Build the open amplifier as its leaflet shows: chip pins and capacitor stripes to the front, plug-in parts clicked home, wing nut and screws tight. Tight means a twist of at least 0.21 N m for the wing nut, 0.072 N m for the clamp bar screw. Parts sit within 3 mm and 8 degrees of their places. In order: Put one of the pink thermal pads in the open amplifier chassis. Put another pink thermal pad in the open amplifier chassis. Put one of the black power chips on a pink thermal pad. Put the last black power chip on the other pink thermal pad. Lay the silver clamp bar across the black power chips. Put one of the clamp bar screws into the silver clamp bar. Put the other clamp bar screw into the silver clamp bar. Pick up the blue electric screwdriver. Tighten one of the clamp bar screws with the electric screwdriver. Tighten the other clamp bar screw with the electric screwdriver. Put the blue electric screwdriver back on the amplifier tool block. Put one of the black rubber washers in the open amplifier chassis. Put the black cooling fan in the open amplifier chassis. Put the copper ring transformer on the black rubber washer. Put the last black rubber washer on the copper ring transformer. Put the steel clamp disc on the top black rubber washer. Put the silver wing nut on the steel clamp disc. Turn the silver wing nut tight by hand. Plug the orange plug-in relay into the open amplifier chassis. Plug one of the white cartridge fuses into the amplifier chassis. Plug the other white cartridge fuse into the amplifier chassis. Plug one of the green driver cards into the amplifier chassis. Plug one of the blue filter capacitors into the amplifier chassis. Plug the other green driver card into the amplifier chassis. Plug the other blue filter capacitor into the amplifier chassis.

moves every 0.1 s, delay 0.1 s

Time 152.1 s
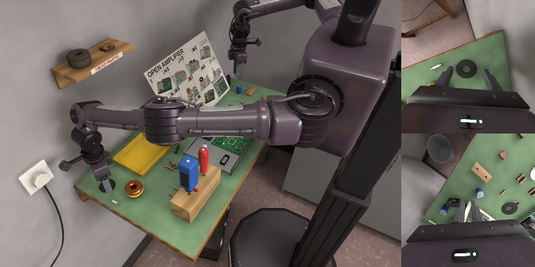C544 R544683542500600500521500402015e615591535 L419699397500600500445501584072e484605368

L503500499
hold
hold
L504503498501500500500
L507506498
L506507498
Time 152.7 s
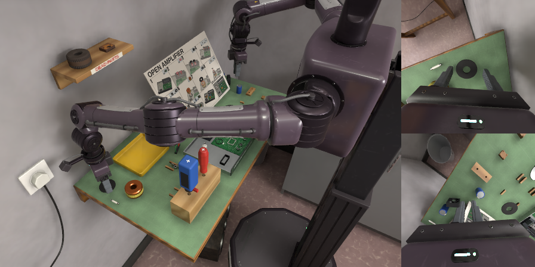C544 R544683542500600500521500402015e615591535 L419700397500600500445500584072e484605367

L503506499
L502504499
hold
L502500499500500500477
hold
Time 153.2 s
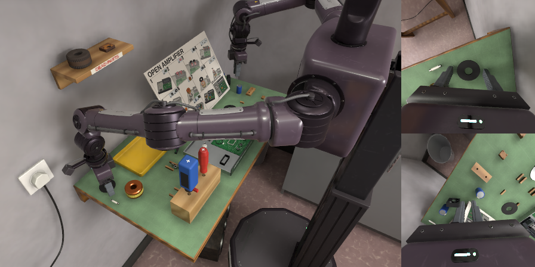C544 R544683542500600500521500402015e615591535 L420703396500600500445500584072e484606366

hold
hold
hold
hold
hold
L502500499500500500491
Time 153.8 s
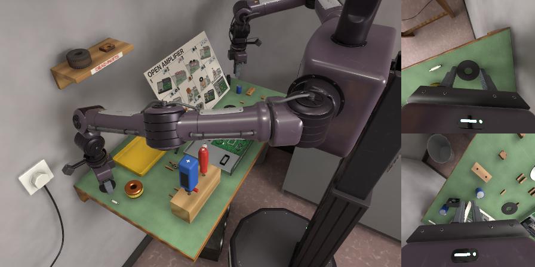C544 R544683542500600500521500402015e615591535 L420703396500600500445500584054e484606366

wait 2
R494500509500503500500 L506489497
R488501519500507500540 L511478493e499481482
R484504524501510500540 L520471487e502476465
R484509524501511500540 L531469482
R490512515500508501540 L541469489500501500500
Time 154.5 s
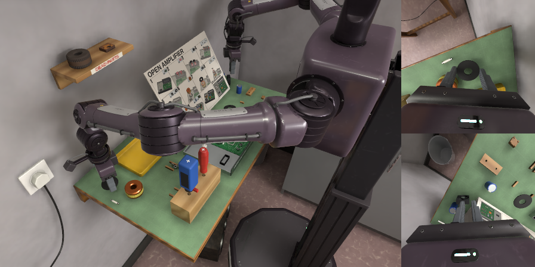C544 R539685551500600500509500400015e609591535 L426694393500600500445500584054e484599355

R497514506500505501540 L548470501
R500511502501502500534 L553472513500502499500e509481481
R501505501 L554475522e506480492
R501502500 L554478527499501499500e503483499
L554481528499502499500e501484504
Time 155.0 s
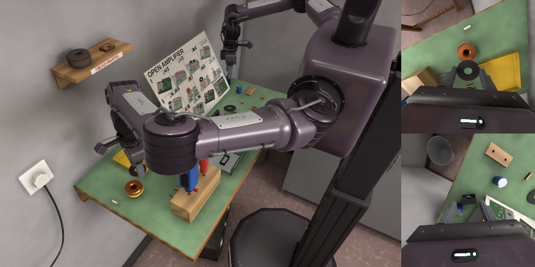C544 R537690554500600500503500400055e604594535 L453679397499600500447499585054e490589336

R501499499 L554484530500502499500e499482513
L553489533500502499500e496484519
L551494537e492490529
L549498540500502499500e491489537
L547501540e493487543
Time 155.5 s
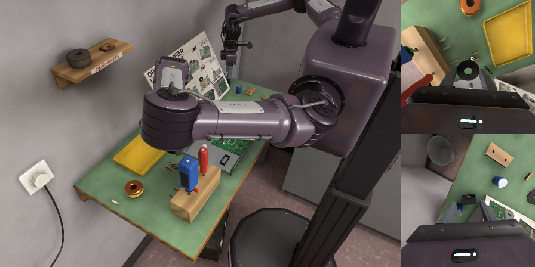C544 R537690554500600500503500400056e604594535 L482673415499600500450500587054e489581343

L545503538e494491544
L540510533501501500500e495500543
L533519528
L522529518
L511533508
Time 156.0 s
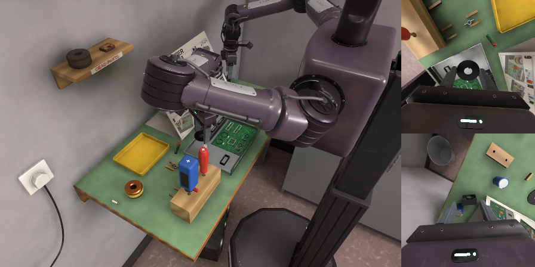C544 R537691554500600500503500400056e604594535 L504679433500600500452500588054e487579366

L504530501e496523512
L501522499e496519504
L500511498
L500503498500500500500
hold
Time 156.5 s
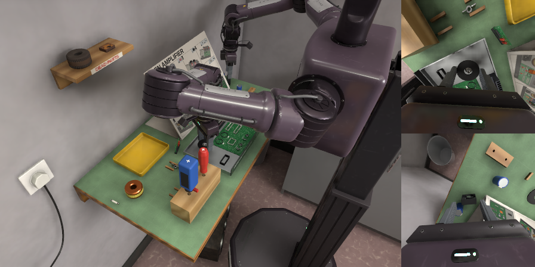C544 R537690554500600500503500400056e604594535 L505692434500600500452500588054e485588372

hold
hold
hold
L500499498
L500499498
R500498498
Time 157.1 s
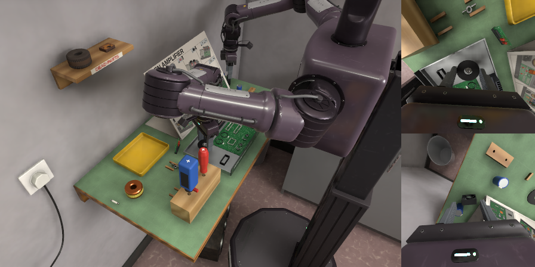C544 R537690554500600500503500400056e604594535 L505691434500600500452500588054e485588372

hold
R501499498
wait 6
L500500499
L499502499
L499504500
L500505500
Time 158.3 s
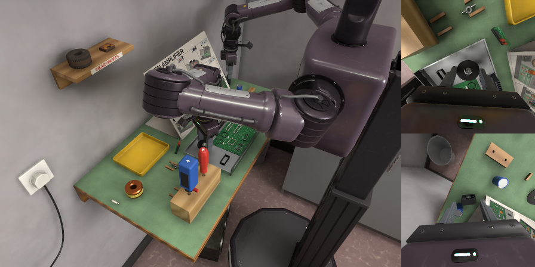C544 R537690554500600500503500400056e604594535 L505692434500600500452500588054e485589372

L500505499
L500505498
L501505498
L501505499
L500505499
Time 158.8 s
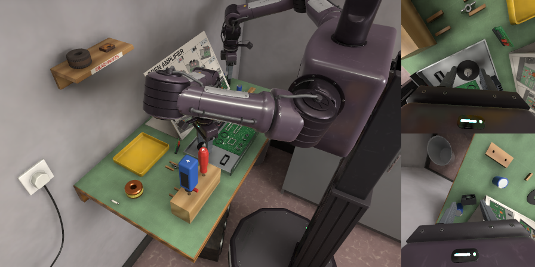C544 R537690554500600500503500400056e604594535 L505695434500600500452500588054e485590372

L500504499
L501504499
L501505498
L501505498
L500505499
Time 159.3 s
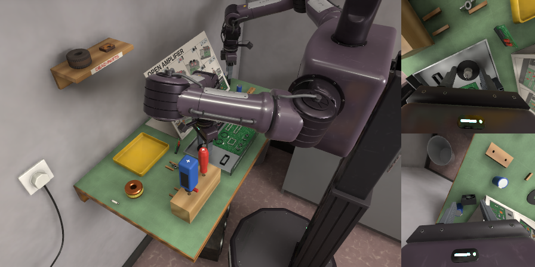C544 R537690554500600500503500400056e604594535 L505698434500600500452500588054e484592373

L500505499
L501504499
L501504499
L500505499
L500504499
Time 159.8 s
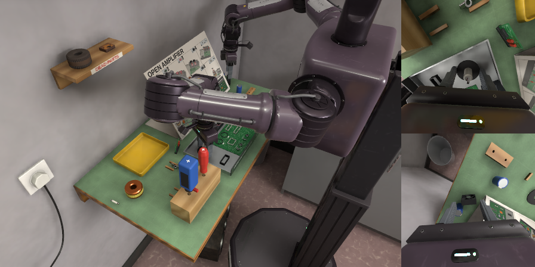C544 R537690554500600500503500400056e604594535 L505701434500600500452500588054e484594374

hold
L501501498
hold
hold
L500500499
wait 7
R501507498 L500500499500500500514
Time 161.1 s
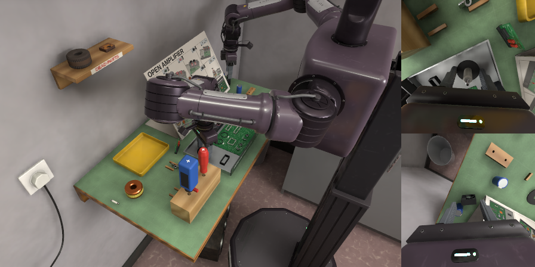C544 R537690554500600500503500400056e604594535 L505702435500600500452500588054e484594374

R501515497 L500500499500500500508
R501517498
R501513498
R500507498
hold
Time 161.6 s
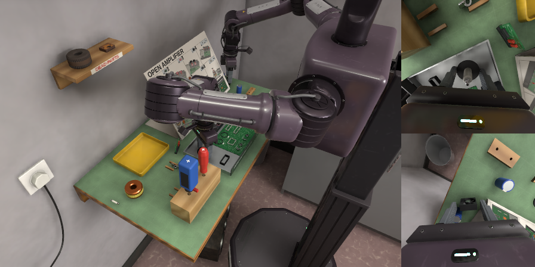C544 R537697554500600500503500400056e602597535 L505702435500600500452500588061e484594374

hold
R501498499500500501476
hold
R500499499500500500500
R500499498
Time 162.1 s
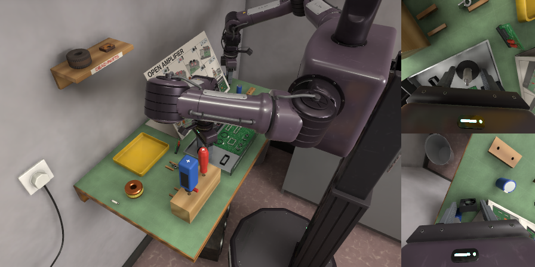C544 R537698554500600500503500400056e603597535 L504702435500600500452500588062e484594374

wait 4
R501499499500500500490
hold
L501500498
hold
hold
L501500499
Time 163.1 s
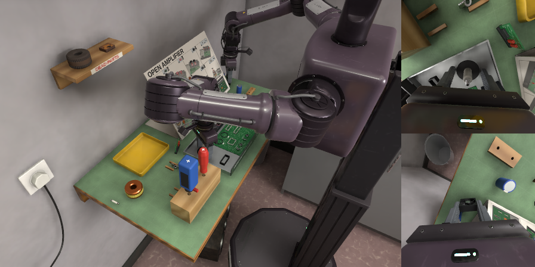C544 R537698554500600500503500400039e603597535 L505702435500600500452500588062e484594374

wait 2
R500487499 L501490498
R501475496 L498480495
R503472483 L485478486500499500500
R504477468 L472482475
R504484453e505493500 L460489468500498500500
